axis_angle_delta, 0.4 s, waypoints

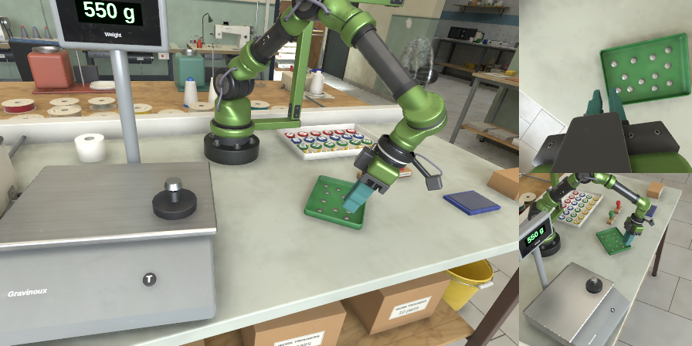R 405 148 66, -23 -27 -94, -75 66 0, 16. Camera 821 -233 412, -81 33 -49, 34 94 7

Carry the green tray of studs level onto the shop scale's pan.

position: -0.2 -0.2 -4.4; rotation: -0.01 0.20 0.98 0.5
